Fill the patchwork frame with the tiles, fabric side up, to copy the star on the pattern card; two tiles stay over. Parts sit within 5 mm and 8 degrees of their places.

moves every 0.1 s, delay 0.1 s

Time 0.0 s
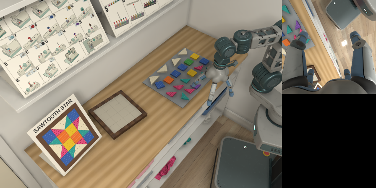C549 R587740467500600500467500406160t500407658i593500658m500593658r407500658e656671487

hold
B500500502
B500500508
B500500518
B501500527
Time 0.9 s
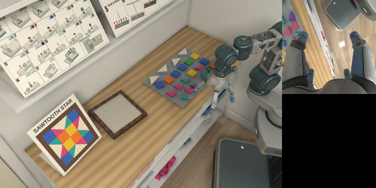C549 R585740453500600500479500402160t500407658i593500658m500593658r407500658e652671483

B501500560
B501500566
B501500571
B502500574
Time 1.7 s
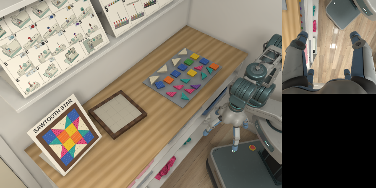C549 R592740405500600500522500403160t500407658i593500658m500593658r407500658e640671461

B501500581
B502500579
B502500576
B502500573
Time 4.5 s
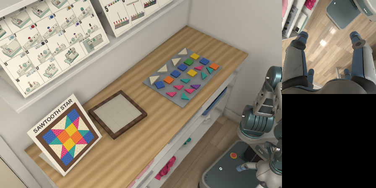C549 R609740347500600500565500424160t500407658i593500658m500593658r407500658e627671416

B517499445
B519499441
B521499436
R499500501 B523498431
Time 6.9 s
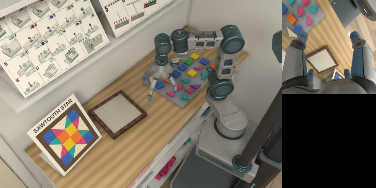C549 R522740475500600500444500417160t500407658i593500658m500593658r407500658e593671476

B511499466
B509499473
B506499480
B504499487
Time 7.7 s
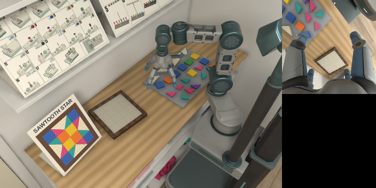C549 R523740489500600500435500424160t500407658i593500658m500593658r407500658e595671483

hold
R501501502t500507500i493500500m500493500r507500500 B500500500
R504503504t500512500i488500500m500488500r512500500
R508508509t500511500i489500500r511500500
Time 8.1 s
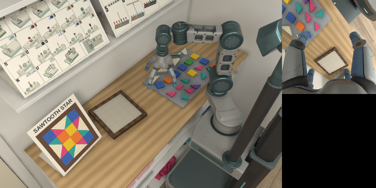C549 R523741490500600500435500424160t500411658i590500658m500590658r410500658e595671483

R512513514t500511499i489500499m500489499r511500499
R518517521t500511500i489500500m500489500r511500500
R522520526t500511500i489500500m500489500r511500500
R525522530t500512500i488500500m500488500r512500500
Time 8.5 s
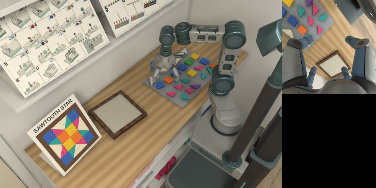C549 R530747497500600500435500424131t500426658i576500658m500576658r424500658e599671484

R526523532t500511500i489500500m500489500r511500500
R527523532t500511500i489500500m500489500r511500500
R528523532t500512500i489500500m500489500r511500500
R528523532501501500500t500512500i489500500m500489500r511500500
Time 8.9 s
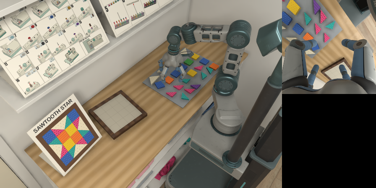C549 R541757510500600499435500424104t500440658i563500658m500563658r437500658e604671485

R528522533t500512500i489500500m500488500r511500500
R528522533t500512500i488500500m500488500r512500500
R528523533t500512500i488500500m500488500r512500500
R527523533t500513500i487500500m500488500r513500500
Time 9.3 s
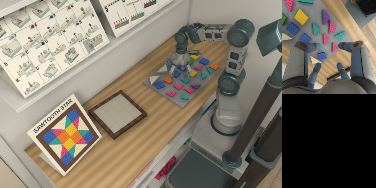C549 R553767525500600500435500424076t500455658i550500658m500549658r450500658e607671487

R527523532t500511500i487500500m500487500r513500500
R528523532t500506500i488500500m500488500r512500500
R528523532t500503500i494500500m500494500r506500500
R527523532t500502499i498500499m500498499r502500499
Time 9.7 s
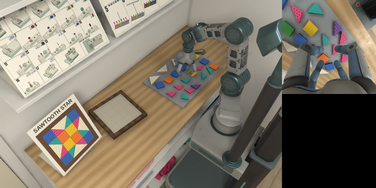C549 R565777539500600499435500424050t500467658i535500658m500535658r465500658e607673493

R526523532501501500500t500505499i494500498m500494498r506500498
R526522531t500501500i498500500m500498500r502500500
R524521528
R519518523
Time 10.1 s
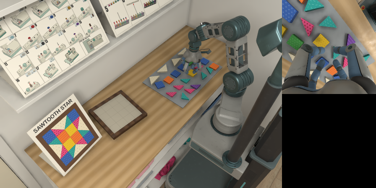C549 R577787552500600500434500425043t500470657i531500657m500531657r469500657e607676503

R514514517t500499500
R509509510
R505505506
hold
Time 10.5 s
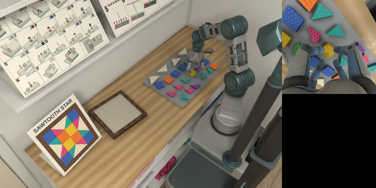C549 R582793558500600500434500425045t500468657i532500658m500532658r468500658e607680510

hold
hold
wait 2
R499507500e501505504
R499514500
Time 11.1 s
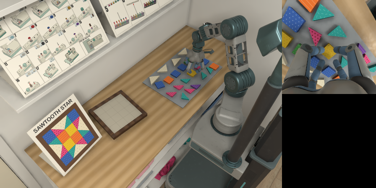C549 R582793559500600500434500425045t500468657i532500658m500532658r468500658e607680510

R500514500
R499509500
R499504500
hold
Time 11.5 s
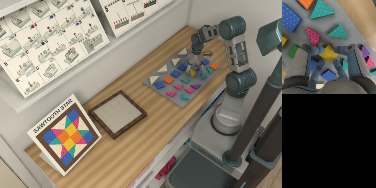C549 R582798559500600500434500425045t500468657i532500658m500532658r468500658e606683513

hold
R500500500
Rt500505500i494500500m500494500r506500500
hold
Rt500505500i494500500r506500500
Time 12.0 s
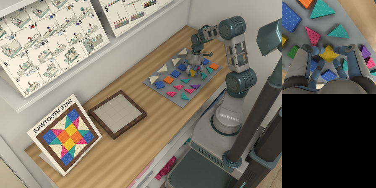C549 R582799559500600500434500425041t500471657i530500658m500530658r470500658e606683513

Rt500505500i494500500m500494500r506500500
Rt500505500i494500500m500494500r506500500
Rt500505500i494500500m500494500r506500500
Rt500500499i499500500m500494500r501500500
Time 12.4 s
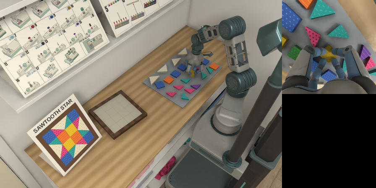C549 R582798559500600500434500425030t500476658i524500658m500524658r476500658e606683513

Rt500503498i495500497m500495497r506500497
Rt500504498i493500497m500494497r507500497
Rr507500497
Rm500494497
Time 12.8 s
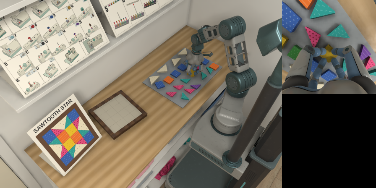C549 R582798559500600500434500425029t500475658i524500658m500524658r476500658e606683513

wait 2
R500492500
R499484499
R495484497
R488489493499500500500
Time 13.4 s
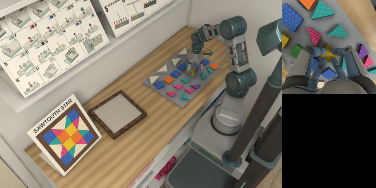C549 R582795559500600501434500425029t500475658i524500658m500524658r476500658e607681511

R477494486
R465497478500501500500
R453499470500502500500
R443500465500502500500
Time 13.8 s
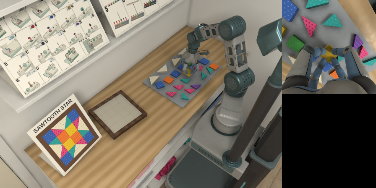C549 R573792553500600500433500425029t500475658i524500658m500524658r476500658e603679508

R437500461500502500500
R434500459499502500500
R433500458499502500500
R433500458500502500500
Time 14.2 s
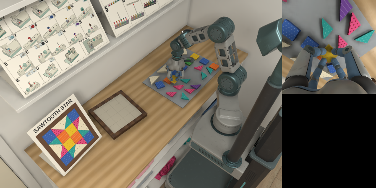C549 R546792537500600500431500428029t500475658i524500658m500524658r476500658e588679503

R433498458500502500500
R433496458e459510486
R433494459500502501500
R434494459500502501500
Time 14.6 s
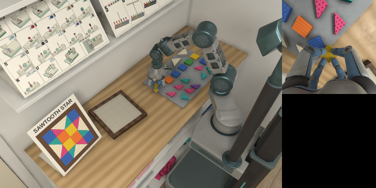C549 R517791519501600500429501430029t500475658i524500658m500524658r476500658e569682497

R433496458500502501500
R434499459500502501500
R438501461500502501500
R444502465
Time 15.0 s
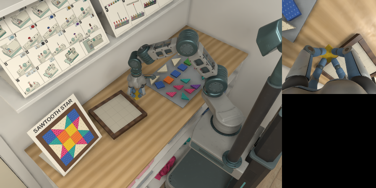C549 R488789501500600500427500432029t500475658i524500658m500524658r476500658e549688489

R454502471500501501500
R465502478
R478502486500501501500
R488501493
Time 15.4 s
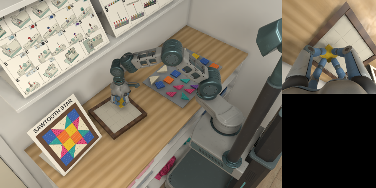C549 R468790488500600500425500433029t500475658i524500658m500524658r476500658e533695481

R495500498
hold
hold
hold
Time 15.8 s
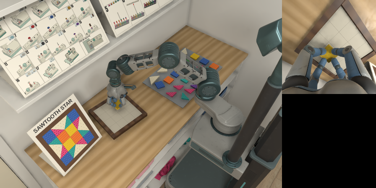C549 R464790486500600500425500434029t500475658i524500658m500524658r476500658e530697480

R500505501
R500510501
R500510501
R500508500
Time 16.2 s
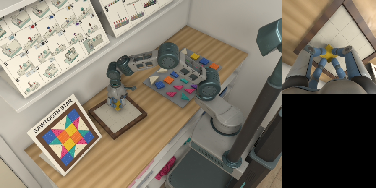C549 R464793487500600500425500434029t500475658i524500658m500524658r476500658e530697480

R500506500
R500505500
hold
hold
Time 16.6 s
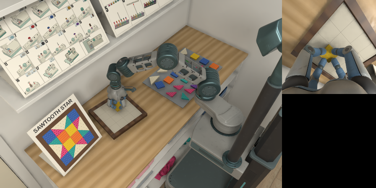C549 R464796487500600500425500434029t500475658i524500658m500524658r476500658e529699481

hold
Ri494500497m500495497r506500497
Rt500501499i498500498m500498499r502500498
Rt500498500i502500499m500503500r498500499
Rt500497500i504500500m500504500r497500500
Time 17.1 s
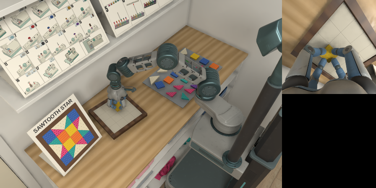C549 R464796487500600500425500434030t500475657i524500658m500524657r476500658e529699481

Rt500497500i504500500r496500500
Rr497500500
Ri501500500r499500500
hold
hold
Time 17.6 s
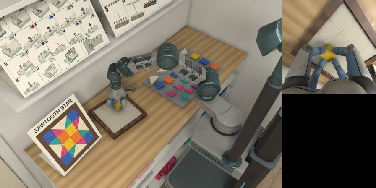C549 R464796487500600500425500434037t500472657i528500658m500528657r472500658e529699481

R502495501t500496500i504500500m500504500r496500500
R504490503
R512488509
R522491516500499499500m500502500
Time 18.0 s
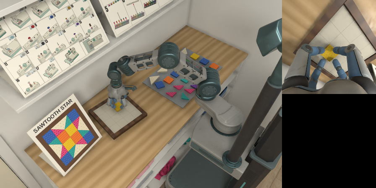C549 R465793488499600500425500434043t500469657i531500658m500531657r469500658e530697481

R534494525500498499500
R545497532500497500500e536485520
R555498540e544484524
R561498545500498500500
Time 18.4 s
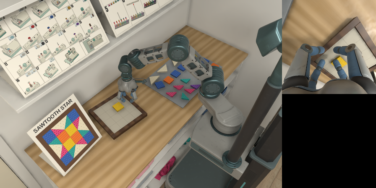C549 R482791499500600500427500432045t500468657i532500658m500532658r468500658e541691487

R563499546499497499500
R564500546499496499500
R564500547500497499500
R564501547500497499500
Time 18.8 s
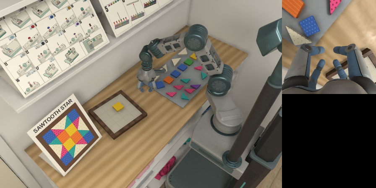C549 R509791519500600500430499428045t500468657i532500658m500532658r468500658e562684497

R560502544500497500500
R555504540500498500500
R545505532500498499500
R534505525
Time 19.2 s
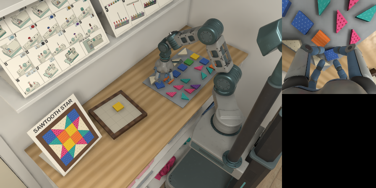C549 R534792537499600499433499426045t500468657i532500658m500532658r468500658e579681504

R521504516501499499500
R512503509
hold
R501500501
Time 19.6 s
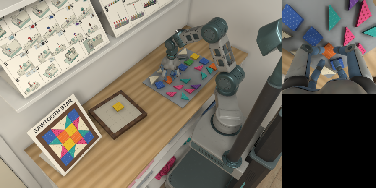C549 R542793543500600500434500425045t500468657i532500658m500532658r468500658e584682507

R500500500500500500500
hold
R500501500
R500507500
R500513500
R500513500
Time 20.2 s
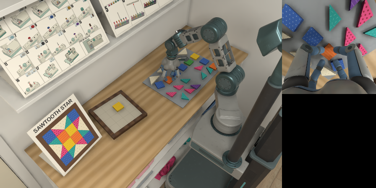C549 R543795543500600500434500425045t500468657i532500658m500532658r468500658e584682508

R500509500
hold
R499501500
hold
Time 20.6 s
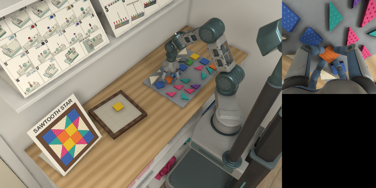C549 R542799543500600500434500425045t500468657i532500658m500532658r468500658e582684509

R500500500
Rt500505500i495500500m500495500r505500500
hold
Rt500505500i495500500m500495500r505500500
Rt500505500i495500500m500495500r505500500
Rt500505500i495500500m500495500r505500500
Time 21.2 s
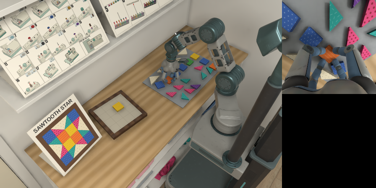C549 R542799543500600500434500425036t500473657i528500658m500528658r472500658e582684509

Rt500505500i494500500m500495500r506500500
Rt500505500i494500500m500495500r506500500
Rt500502499i497500499m500497499r503500499
Rt500504498i494500497m500494497r506500497
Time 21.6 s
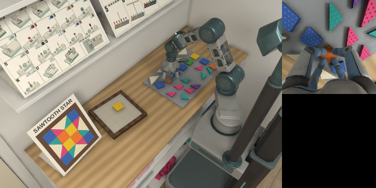C549 R542798543500600500434500425029t500476659i524500659m500525659r476500659e582684509

hold
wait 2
R500493499
R499485499
R495483496
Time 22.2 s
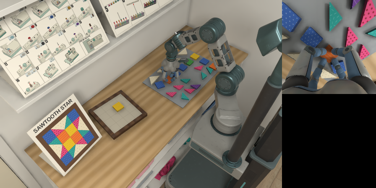C549 R542796543500600500434500425029t500476658i524500658m500525658r476500658e582683509

R488488492500501500500e501498493
R476494483
R466497474500501500500
R453498465500502500500
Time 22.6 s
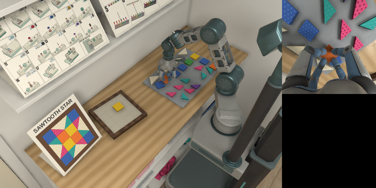C549 R535792538500600500433500425029t500476658i524500658m500525658r476500658e582682505

R444499458500503500500
R438497453499503500500
R435495451499502500500
R434495450500502500500
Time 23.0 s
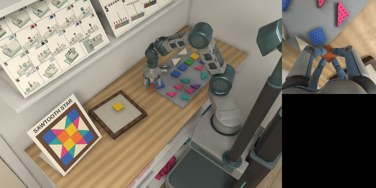C549 R510791520500600500430500428029t500476658i524500658m500525658r476500658e567683499

R433496450500503501500
R433498450500503501500
R435500451500503501500e452521475
R438501454e453524475
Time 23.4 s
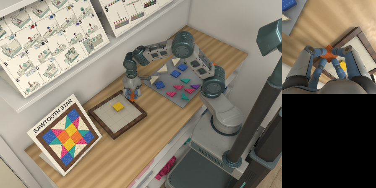C549 R482789498500600500428500431029t500476658i524500658m500525658r476500658e546688489

R444502458500502501500e458525476
R454502465500502501500
R465502473
R478502484500501501500
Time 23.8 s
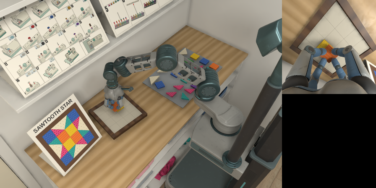C549 R459790481500600500425500433029t500476658i524500658m500525658r476500658e528699478

R488502492
R495500497
hold
hold
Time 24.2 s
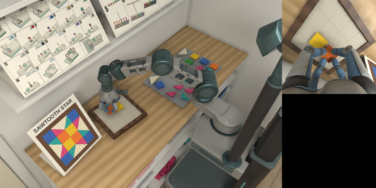C549 R454791478500600500425500434029t500476658i524500658m500525658r476500658e523702475

hold
R501503500
R501506500
R500507501
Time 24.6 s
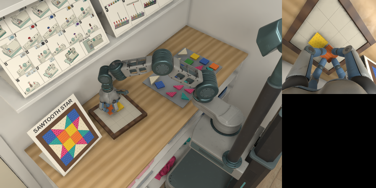C549 R454792478500600500425500434029t500476658i524500658m500525658r476500658e523702475

R500507501
R501505501
R502504501
R501503501
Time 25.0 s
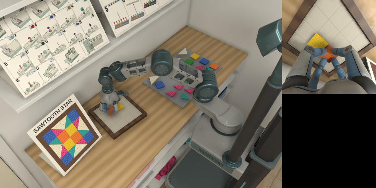C549 R455794478500600500425500434029t500476658i524500658m500525658r476500658e522703475

R501504501
hold
hold
hold
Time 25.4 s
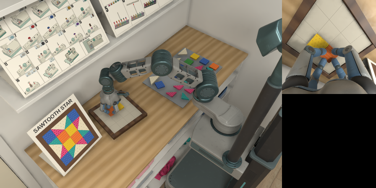C549 R455795478500600500425500434029t500476658i524500658m500525658r476500658e522704475

Rt500503499i495500498m500495498r505500498
Rt500500499i498500499m500498499r502500499
Rt500497499i502500499m500502499r498500499
Rt500496500i504500500m500503500r496500500
Ri504500500r496500500
Rm500502500
Ri501500500r499500500
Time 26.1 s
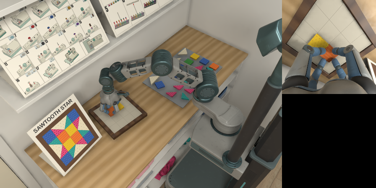C549 R455795478500600500425500434035t500473658i527500658m500527658r473500658e522704475

hold
hold
R501495501t500495500i504500500m500505500r496500500
R503490503
R510489509m500504500
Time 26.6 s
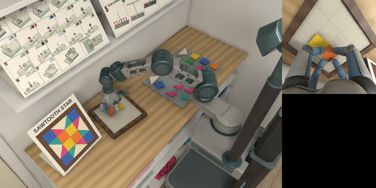C549 R455794479500600500425500434040t500470658i529500658m500529657r471500658e522703475

R518491516t500499500
R529494526500499500500
R538497534
R546498541500499499500
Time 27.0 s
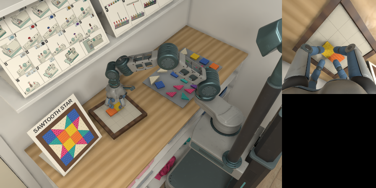C549 R465791487499600500426500433045t500468658i532500658m500532657r468500658e529698480

R551499546500498499500
R554499548
R555499549500499500500
R554500549500498499500e541491525
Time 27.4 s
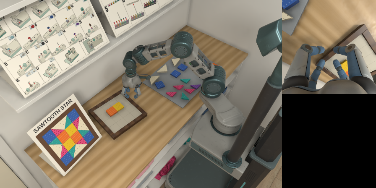C549 R487790507499600500427500432045t500468658i532500658m500532657r468500658e546690490

R554500549
R555500549500499499500
R555500548500499500500
R554500549500498500500
